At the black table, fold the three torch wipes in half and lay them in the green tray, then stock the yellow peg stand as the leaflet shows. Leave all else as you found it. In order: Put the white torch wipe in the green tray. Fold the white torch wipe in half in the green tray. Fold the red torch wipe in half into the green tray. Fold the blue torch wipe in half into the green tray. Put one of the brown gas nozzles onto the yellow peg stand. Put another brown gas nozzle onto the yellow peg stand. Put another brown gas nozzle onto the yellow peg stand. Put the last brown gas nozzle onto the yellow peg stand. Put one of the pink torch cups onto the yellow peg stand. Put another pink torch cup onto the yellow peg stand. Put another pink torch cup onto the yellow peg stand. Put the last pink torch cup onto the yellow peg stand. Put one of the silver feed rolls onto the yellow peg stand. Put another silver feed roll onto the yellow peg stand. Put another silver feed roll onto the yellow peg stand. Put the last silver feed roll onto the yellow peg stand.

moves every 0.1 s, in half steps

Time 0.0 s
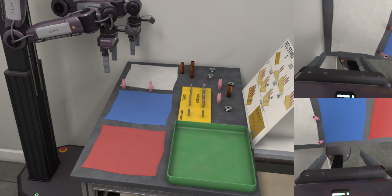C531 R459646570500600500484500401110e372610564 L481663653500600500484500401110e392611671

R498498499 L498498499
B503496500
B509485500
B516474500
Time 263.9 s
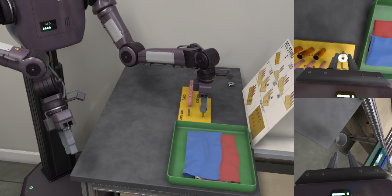C531 R440664455533585458553447434031e348575476 L552678538500600501484501401029e480640590

L499508502
L497510501
L497510501
L497508501
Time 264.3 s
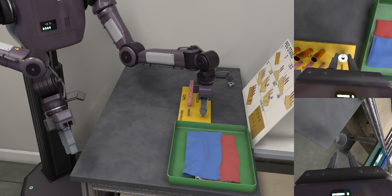C531 R440664455533585458553447434031e348575476 L552681538500600501484501401029e480641590

L497508501
L499508502
L499508502
L497508501
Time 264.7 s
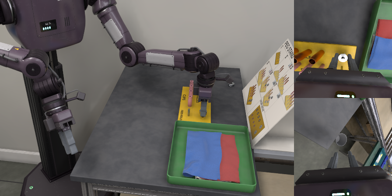C531 R440664455533585458553447434031e348574476 L552683538500600501484501401029e480641591

L497510503
L497510503
L499508502
L499508502
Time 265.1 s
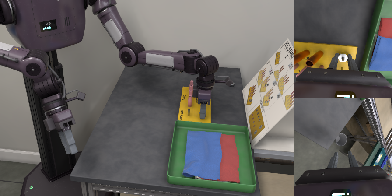C531 R440664455533585458553447434031e348574476 L552686538500600501484501401029e480641591

L499508502
L497506501
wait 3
L497500501500500500518
hold
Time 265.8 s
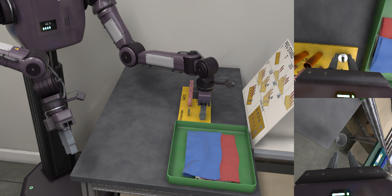C531 R440664455533585458553447434031e348575476 L552687538500600501484501401029e480641592

hold
hold
hold
hold
L497498501
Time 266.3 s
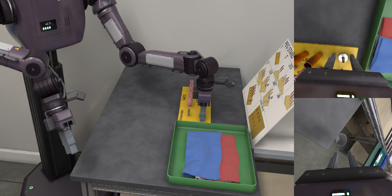C531 R440664455533585458553447434031e348575476 L552687538500600501484501401047e480641592

L497492501
L499484502
L499474502
L499466502
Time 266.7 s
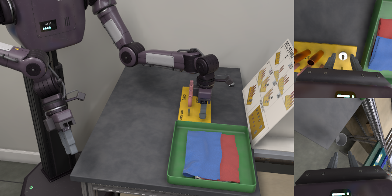C531 R440664455533585458553447434031e348575476 L552683538500600501484501401047e480641591

L497464501
L497466501
L497474501499498502500
L499480502
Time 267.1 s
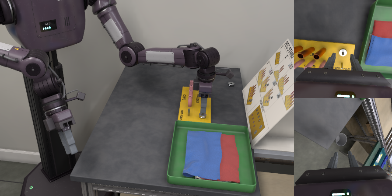C531 R440664455533585458553447434031e348574476 L552677538499600500485500401047e480640589

L499488502
hold
hold
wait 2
L506496502500494500500
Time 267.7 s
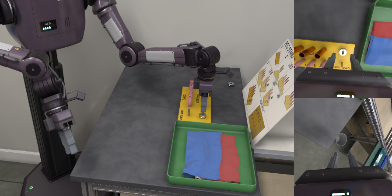C531 R440664455533585458553447434031e348574476 L552676538499600500485500401047e480640589

L514496503500488500500
L520494505498482499500
L525492509498478499500
L529490513501474498500
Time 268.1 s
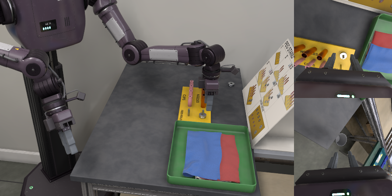C531 R440664455533585458553447434031e348575476 L557675539500600500500500400047e483638589

L533492516501472498500
L531494520500470500500
L531494521500470500500
L529494525500472500500
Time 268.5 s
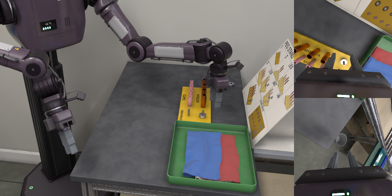C531 R440664455533585458553447434031e348574476 L564674543500600500522500403047e488635590

L528494529500472500500
L527496531498468499500
L526498535499466497500
L527500544501466498500
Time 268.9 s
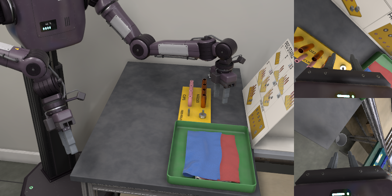C531 R440664455533585458553447434031e348574476 L571674550500600500545500411047e491633593

L527500554500466500500
L529500563500464500500
L528500569500464500500
L529502574500464500500
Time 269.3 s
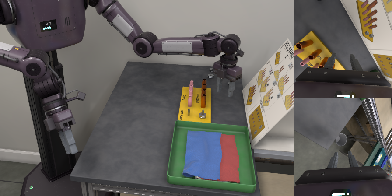C531 R440664455533585458553447434031e348574476 L578674564500600500568500427047e494633598

L530502576500464500500
L530502578500464500500
L529502580500466500500
L527504580501464498500
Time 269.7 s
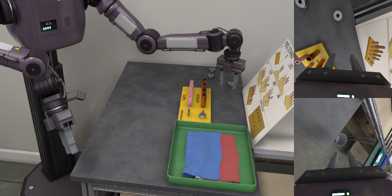C531 R440664455533585458553447434031e348575476 L585675581500600499585500448047e498632604

L525504574501464498500
L522504569500466500500
L522504565500466500500
L519504555502468501500
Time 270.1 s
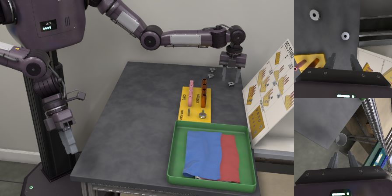C531 R440664455533585458553447434031e348575476 L591677596500600500596500472047e501629609

L515504548502472501500
L514508543501482498500
L513514541
L510518533e511486517
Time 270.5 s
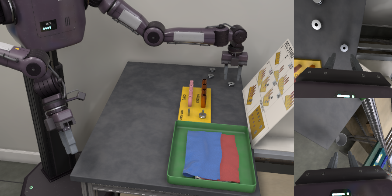C531 R440664455533585458553447434031e348575476 L594680605500600500599500483047e504626613

L507520528e512486515
L503520520
L501516509
L499514504
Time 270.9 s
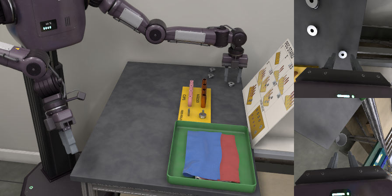C531 R440664455533585458553447434031e348575476 L596685609500600500599500483047e505624615

L496514501
L494514500
L496512501
L497510501
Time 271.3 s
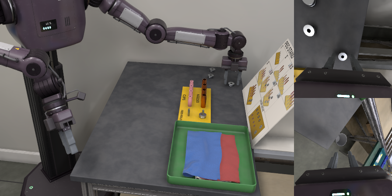C531 R440664455533585458553447434031e348574476 L596688609500600500599500483047e505624615

L496508501
L496506501
L496504499
hold
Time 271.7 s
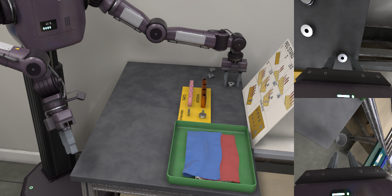C531 R440664455533585458553447434031e348574476 L596690609500600500599500483047e506623615

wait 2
L496498501500500500460
L496498501500500500460
L496498501500500500460
hold
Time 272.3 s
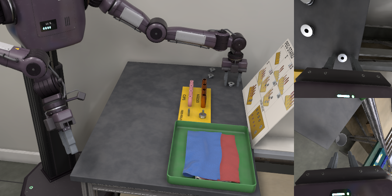C531 R440664455533585458553447434031e348574476 L596690609500600500598500483042e506622615

L494498500500500500460
hold
hold
L496498501
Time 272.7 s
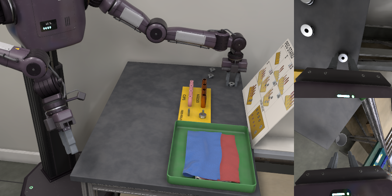C531 R440664455533585458553447434031e348574476 L596690609500600500598500483029e506623615

hold
hold
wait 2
L496488501
L496476501
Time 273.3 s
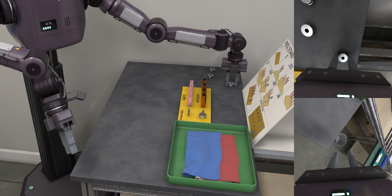C531 R440664455533585458553447434031e348574476 L596690609500600500598500483029e506623615

L497462501
L497454501
L496454501
L496458501
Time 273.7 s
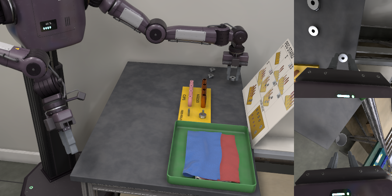C531 R440664455533585458553447434031e348574476 L596681609500600500598500483029e505624615

L496470499
L495482496
L490490486
L487492472
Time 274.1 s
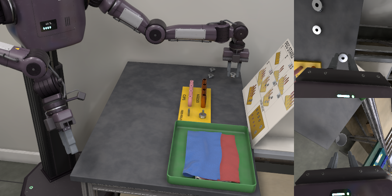C531 R440664455533585458553447434031e348574476 L596677607500600500598500483029e505624614

L483492458
L480492448
L477494439
L473494431
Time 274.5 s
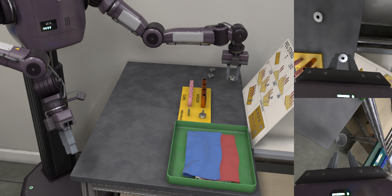C531 R440664455533585458553447434031e348574476 L592676596500600500598500483029e503627610

L470494424
L467496418
L466494416
L466494416
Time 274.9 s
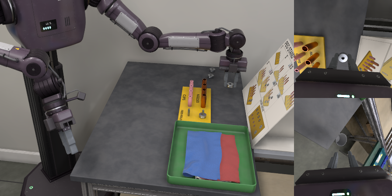C531 R440664455533585458553447434031e348574476 L586676578500600500598500483029e499629603

L464496417
L463496419
L463496423
L464496428498500499500
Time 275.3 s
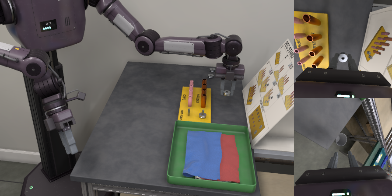C531 R440664455533585458553447434031e348574476 L579675560500600501598500483029e496630596

L463496436
L463498442
L457498447
L452498451
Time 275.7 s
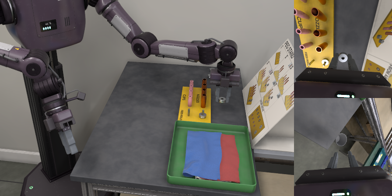C531 R440664455533585458553447434031e348574476 L571675547500600500598500483029e492631591

L446498455
L443498463
L440498477
L439498491
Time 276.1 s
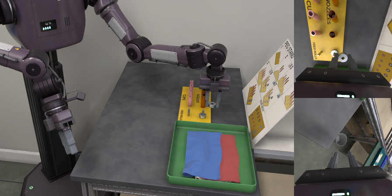C531 R440664455533585458553447434031e348574476 L559675538500600500598500483029e487636591

L431498503
L425500509e462540525
L426502510e462536525
L437500510e469526521
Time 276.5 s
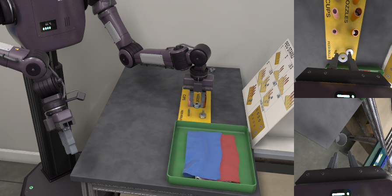C531 R440664455533585458553447434031e348575476 L543675539500600500598499483029e478645597

L459500507
L482504504
L495506502
L499508502
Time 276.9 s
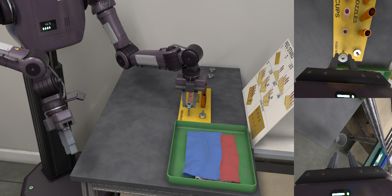C531 R440664455533585458553447434031e348575476 L538676540500600500598500483029e475647599

L499506502
L499504504
L499502504
hold
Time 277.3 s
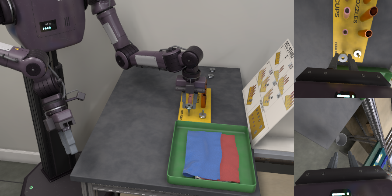C531 R440664455533585458553447434031e348575476 L538678540500600500598500483029e475648599

hold
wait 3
L498500499
L500504500
L499508502
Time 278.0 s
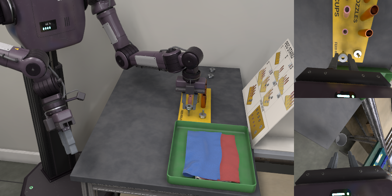C531 R440664455533585458553447434031e348575476 L538679540500600500598500483029e475648599

L499508502
L497508501
L497508501
L499510502
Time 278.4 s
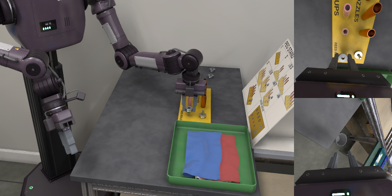C531 R440664455533585458553447434031e348575476 L538681540500600500598500483029e474648599

L499510502
L499508502
L499508502
L499508504
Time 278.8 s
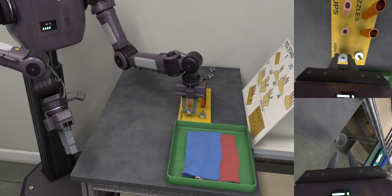C531 R440664455533585458553447434031e348575476 L538683540500600500598500483029e473648599

L497508503
L497508501
L499508502
L499508502
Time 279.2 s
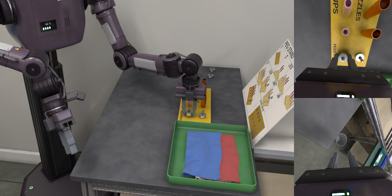C531 R440664455533585458553447434031e348575476 L538685540500600500598500483029e473648599

L499510502
L497508501
L497504501
hold
hold
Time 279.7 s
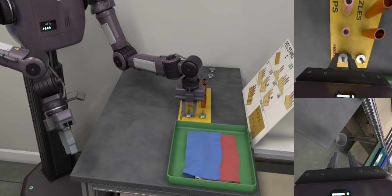C531 R440664455533585458553447434031e348575476 L538687540500600500598500483029e472649599

L499500502500500500514
hold
hold
hold
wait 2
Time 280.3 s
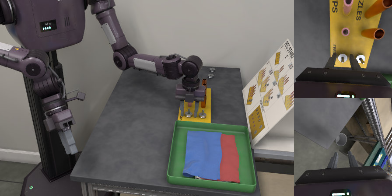C531 R440664455533585458553447434031e348575476 L538687540500600500598500483043e472649599

L497496501
L497490501
L499480502
L499470502
